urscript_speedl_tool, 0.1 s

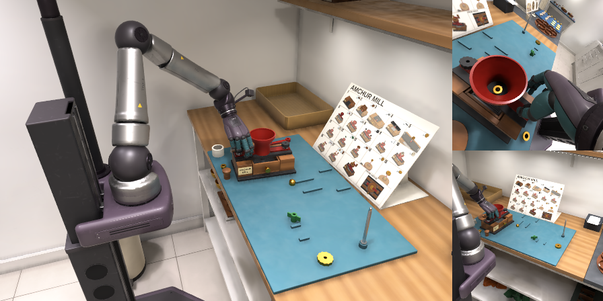R 35 637 1065, 13 99 5, 37 0 -93, 39, tips 18 17 125, 24 70 126, 6 70 125, -10 41 66, -21 40 59. Base. Camera 748, -3 51 86, 100 5 0

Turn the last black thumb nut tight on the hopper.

speedl(in_tool([-0.060, 0.030, -0.007, 0.00, 0.00, 0.00]), a=5)
rq_move(183)
set_thumb([-0.007, 0.018, -0.008])
set_index([0.000, 0.000, 0.000])
set_middle([0.000, 0.000, 0.000])
set_ring([0.000, 0.000, 0.000])
set_little([0.000, 0.000, 0.000])
set_base([0.000, 0.000, 0.00])
